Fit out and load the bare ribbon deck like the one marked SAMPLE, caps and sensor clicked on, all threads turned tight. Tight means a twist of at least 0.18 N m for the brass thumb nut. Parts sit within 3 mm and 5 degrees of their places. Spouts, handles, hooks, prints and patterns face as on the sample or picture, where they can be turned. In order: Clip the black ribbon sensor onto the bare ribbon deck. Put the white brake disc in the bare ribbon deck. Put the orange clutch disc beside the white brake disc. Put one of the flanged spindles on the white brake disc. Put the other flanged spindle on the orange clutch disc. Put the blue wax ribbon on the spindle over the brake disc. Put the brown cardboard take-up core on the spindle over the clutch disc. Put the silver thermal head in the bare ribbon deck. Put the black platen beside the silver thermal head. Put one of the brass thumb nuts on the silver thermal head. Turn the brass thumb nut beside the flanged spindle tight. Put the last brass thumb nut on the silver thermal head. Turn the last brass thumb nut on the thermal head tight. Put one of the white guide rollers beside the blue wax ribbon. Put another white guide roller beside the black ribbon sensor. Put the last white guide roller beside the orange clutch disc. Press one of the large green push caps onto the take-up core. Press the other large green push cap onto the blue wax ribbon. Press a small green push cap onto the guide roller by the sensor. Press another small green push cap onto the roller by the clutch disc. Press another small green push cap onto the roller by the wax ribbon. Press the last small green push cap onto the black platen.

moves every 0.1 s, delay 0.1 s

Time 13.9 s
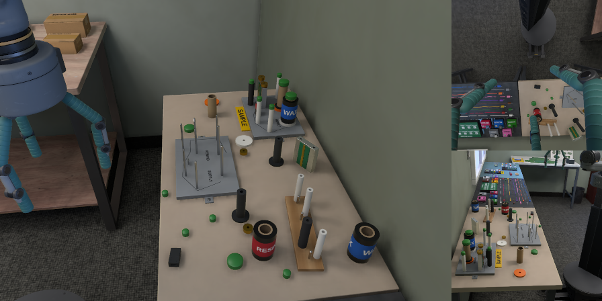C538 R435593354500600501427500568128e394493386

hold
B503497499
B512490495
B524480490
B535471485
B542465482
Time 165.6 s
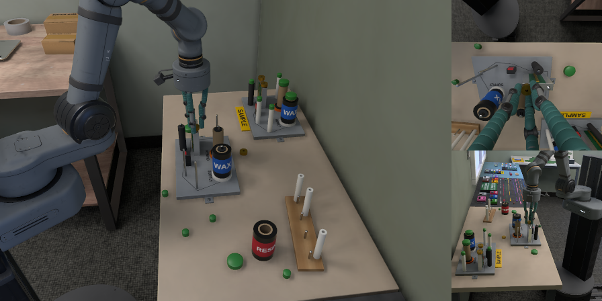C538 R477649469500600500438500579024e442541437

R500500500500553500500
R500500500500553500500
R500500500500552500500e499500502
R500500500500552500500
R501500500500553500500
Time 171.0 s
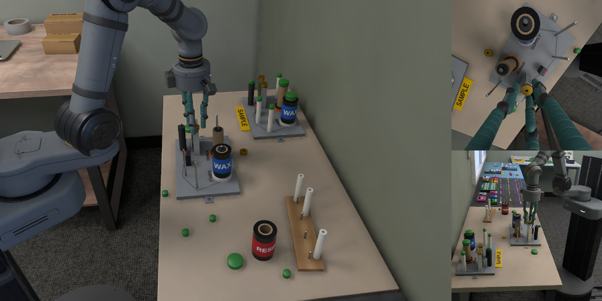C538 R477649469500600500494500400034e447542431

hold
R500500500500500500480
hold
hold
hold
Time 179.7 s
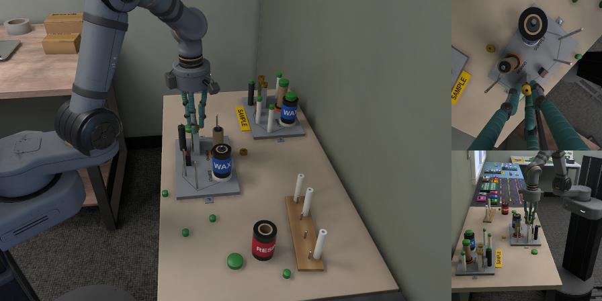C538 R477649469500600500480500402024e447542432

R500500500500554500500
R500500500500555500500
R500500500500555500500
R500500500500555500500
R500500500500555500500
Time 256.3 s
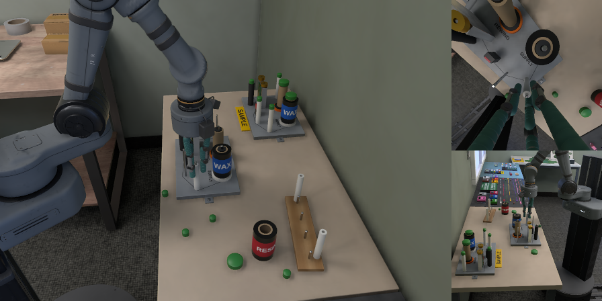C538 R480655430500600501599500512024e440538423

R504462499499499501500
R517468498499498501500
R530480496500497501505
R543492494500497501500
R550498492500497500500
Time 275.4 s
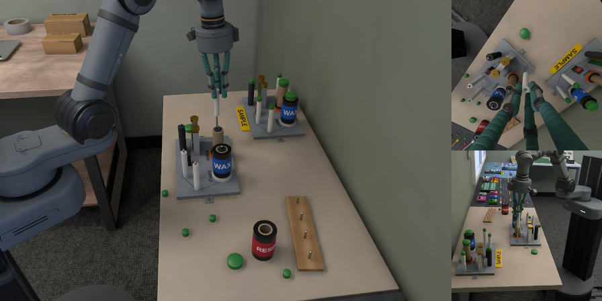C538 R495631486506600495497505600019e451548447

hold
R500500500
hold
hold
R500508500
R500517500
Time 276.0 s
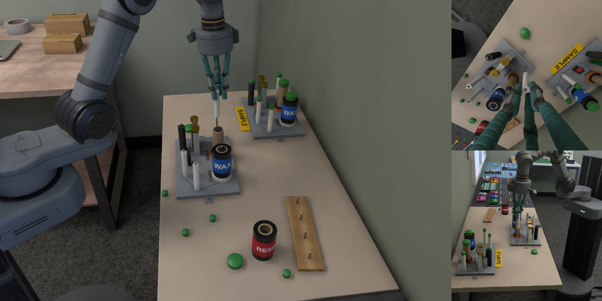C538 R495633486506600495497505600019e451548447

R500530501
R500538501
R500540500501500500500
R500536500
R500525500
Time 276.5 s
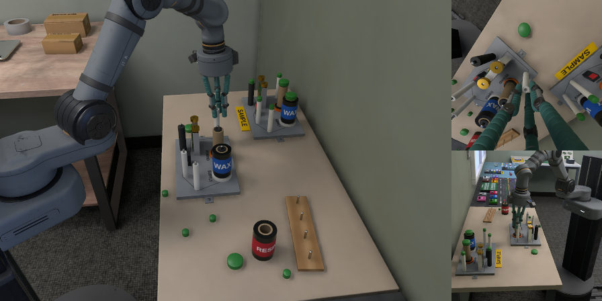C538 R495651486506600496497505600019e455552451

R500515500500500500510
R500506500
hold
hold
hold
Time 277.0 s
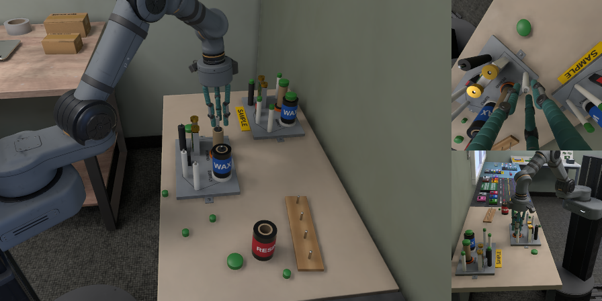C538 R495655486506600496497505600029e456553452

hold
R500493500
R500484500
R499472500
R498465501
R490471508500500501500
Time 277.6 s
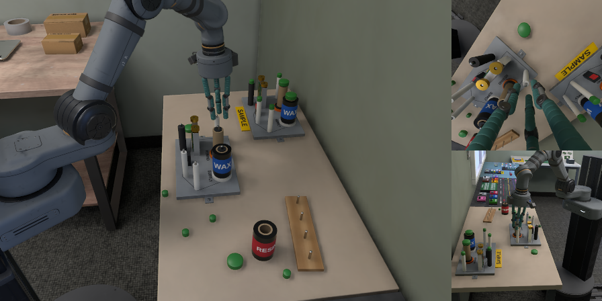C538 R495645486506600496496504600029e453550449

R480484515501500502522
R469495524501500502500
R462503528501500502500
R461513530501500502500
R464522528501500503500
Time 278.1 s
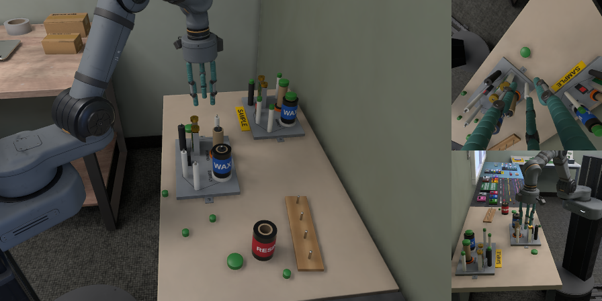C538 R479643498503600498496502600051e445549455

R471532523
R478539517502500502500
R485544510
R493544505502500501500
R498535502e509515509
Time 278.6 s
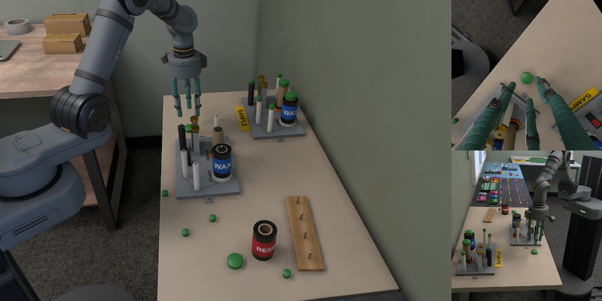C538 R468663507500600499497501600051e445556465

R500522500
R501510499
hold
hold
hold
hold
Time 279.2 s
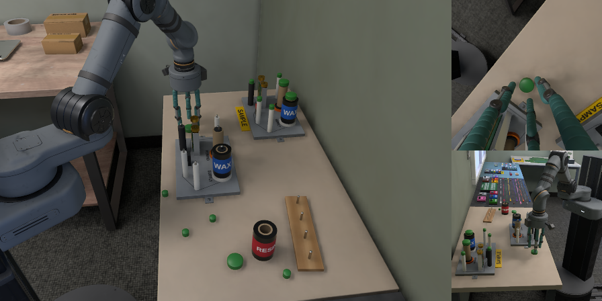C538 R469669507500600500497500600051e447559467

R500506500499500501500
R500512501499500501492
R500515501
R500513500
R500507499
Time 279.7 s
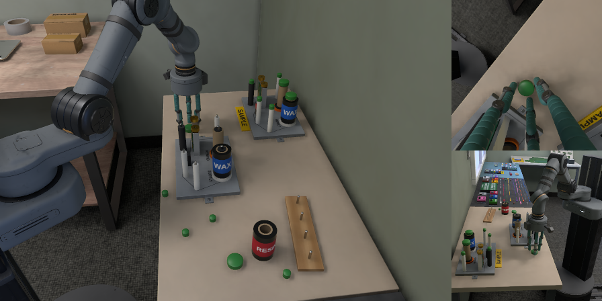C538 R469675507499600499496501600043e448562469

hold
hold
R500500500500500500483
hold
hold
hold
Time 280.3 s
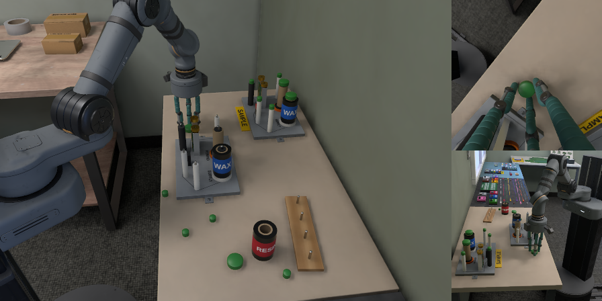C538 R469675507499600499497501600037e448562469

hold
hold
hold
hold
R500492500
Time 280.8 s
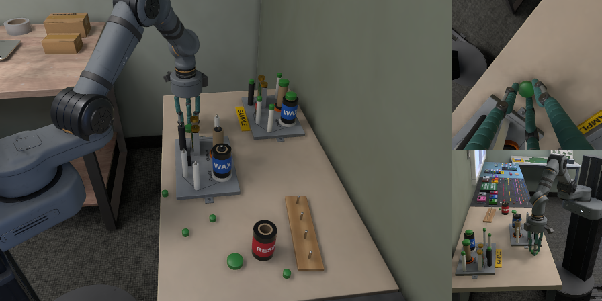C538 R469675507499600499497501600036e448562469

R500481500
R501466498
R504454495
R509449488
R513451480
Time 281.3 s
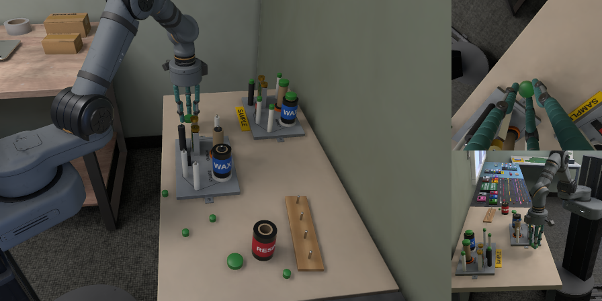C538 R470659505499600500496500600036e445553461

R519458471
R524466464
R528476459
R530483456
R531487455
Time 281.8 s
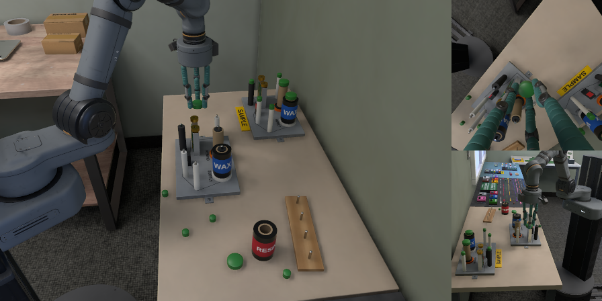C538 R481641488499600500496500600036e448545444

R530489456
R525495462
R519502471
R511510484500500499500
R504515495
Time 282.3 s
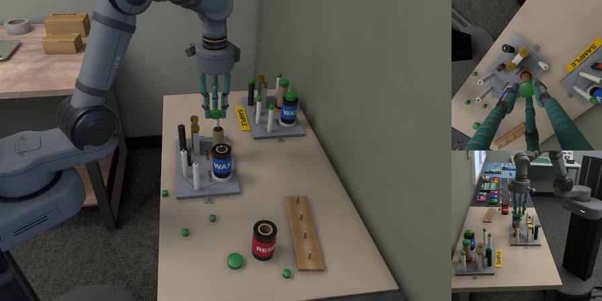C538 R494638468499600500496500600036e453544433

R500513500
R500507501
hold
R500500500
R500500500
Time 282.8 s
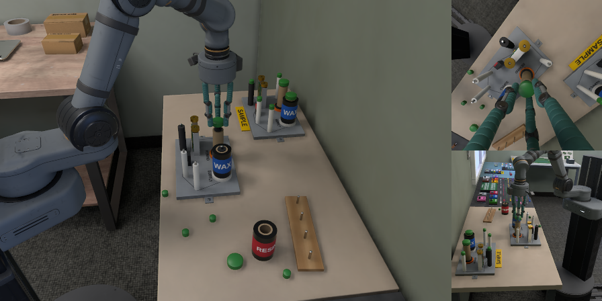C538 R494643468500600500496500600036e453545434

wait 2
R500501500
R500503500
R500505500
R500506500
R500506500
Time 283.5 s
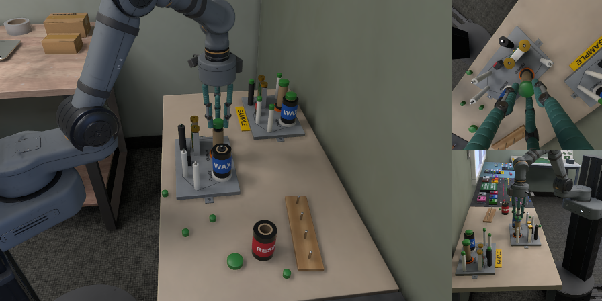C538 R495645468499600500496500600036e454545434

R500506500
R500506500
R500506500
R500506500
R500508500
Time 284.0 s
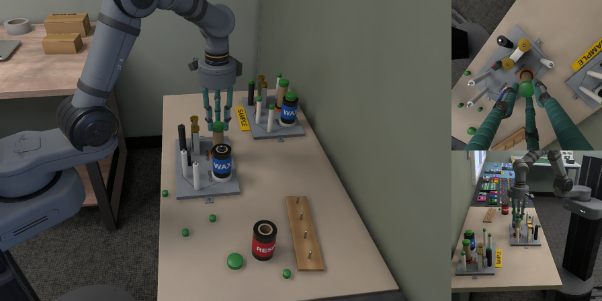C538 R495646468500600500497500600036e455546435

R500511500499500501500
R500513500
hold
R500511500
R500509500
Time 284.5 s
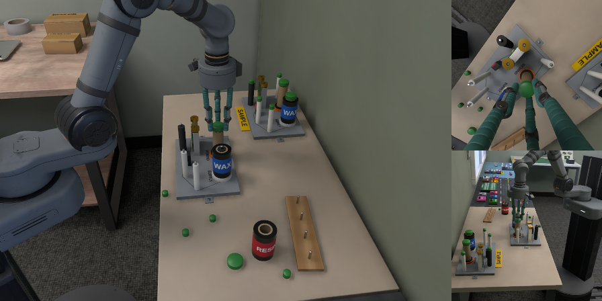C538 R495647468500600500497500600036e455546436

R500507500
R500505500
R500503500
R500501500
R500500500
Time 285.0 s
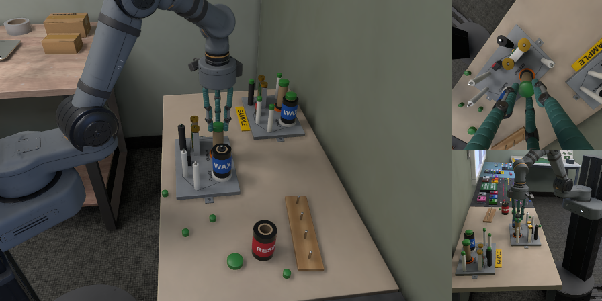C538 R495647468499600499497501600036e455546435

R500499500
hold
hold
R500499500500500500510
hold
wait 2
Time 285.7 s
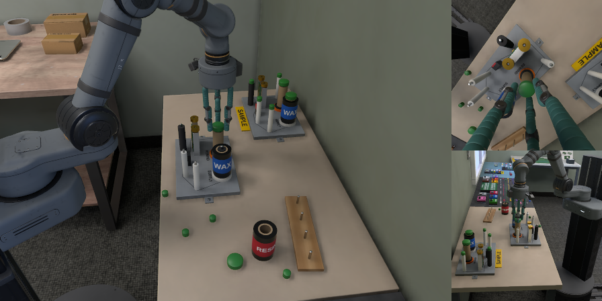C538 R495646468500600499497501600046e455546435

R500496500
R500489500
R500483496
R501480489
R504483476500500500505
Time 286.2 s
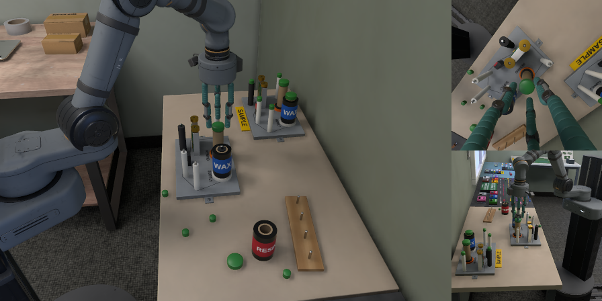C538 R495641467499600500496500600046e453544432

R505492461
R506498451
R506500449
R506500449e500495467
R506500449
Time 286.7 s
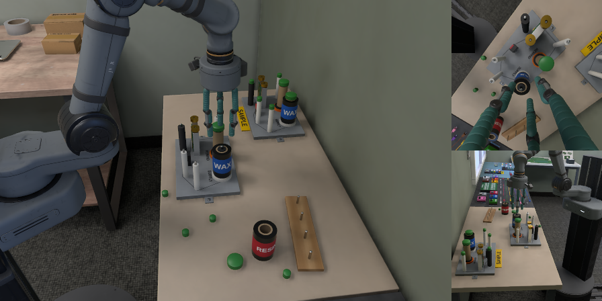C538 R497638445500600500497500600051e451540416

R507500448
R506501448
R506500449
R506500449
R507500448
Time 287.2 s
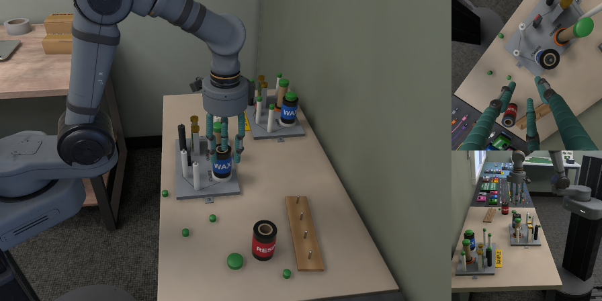C538 R500638417500600500496500600051e450538401

R507500448500500500500
R507502448
R506504449
R506511451
R506519454
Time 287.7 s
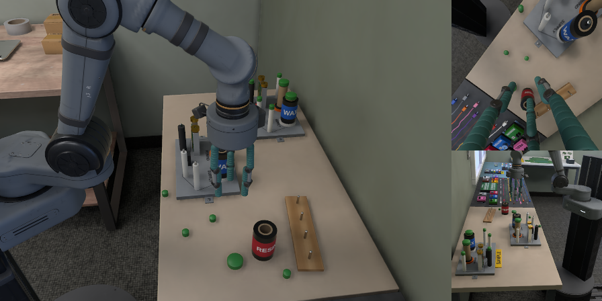C538 R504639390500600501496499600051e452539387

R505530460
R504539470
R502545481
R502548491
R501542497
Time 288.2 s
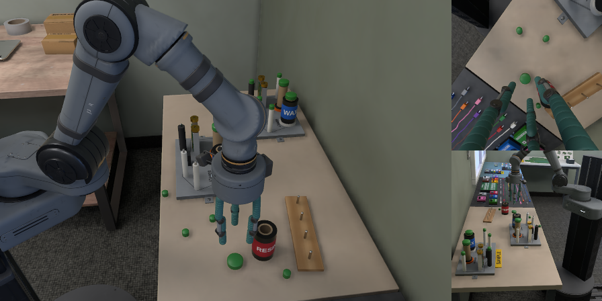C538 R506658373499600501496499600051e465546379

R500529500
R500516501
hold
R500501501
R500500501500500499500
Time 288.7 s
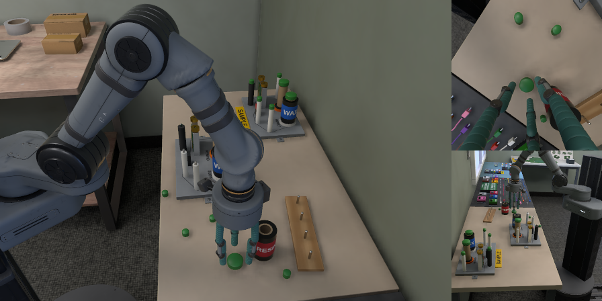C538 R506669372499600500497500600051e470550378

hold
R500500500
hold
hold
R500506500
R499512499500500501492
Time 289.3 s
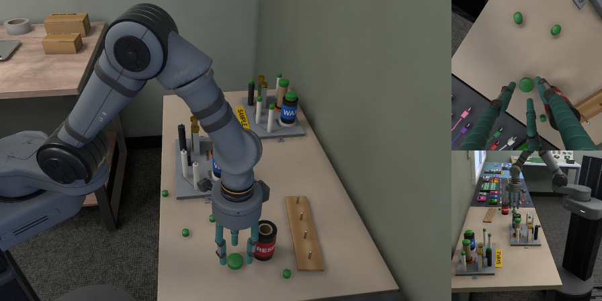C538 R506670373500600500497500600051e471550378

R500514499
R500512500
R500507500
hold
hold
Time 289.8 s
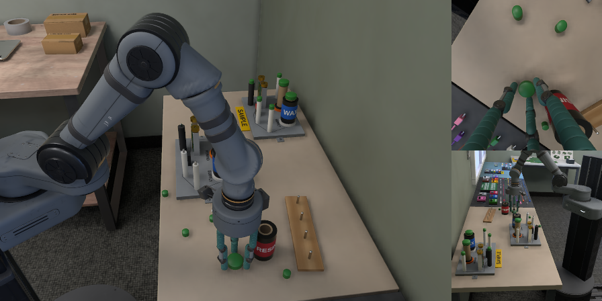C538 R506675372499600500497500600043e474553377

R500500500500500500483
hold
R500501500
hold
hold
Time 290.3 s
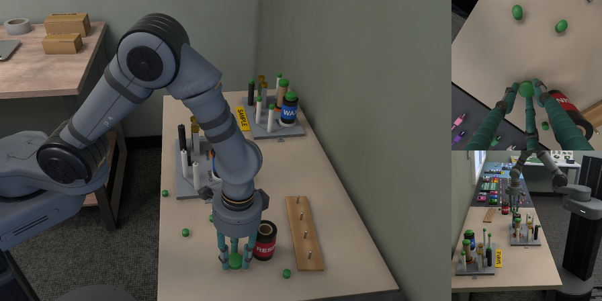C538 R506675372499600500497500600037e474553377

hold
hold
hold
R500492500
R500482501
R499467504
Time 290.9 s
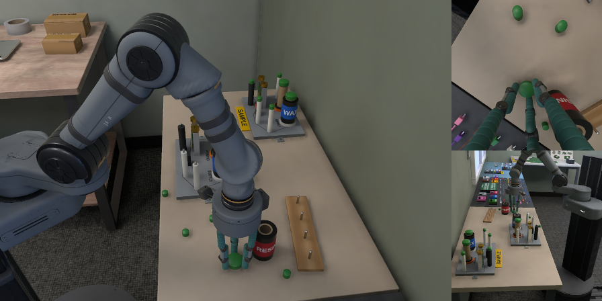C538 R506673372499600500497500600036e472551378

R499455509
R498452519
R497457529
R496466540
R495474548500500500500
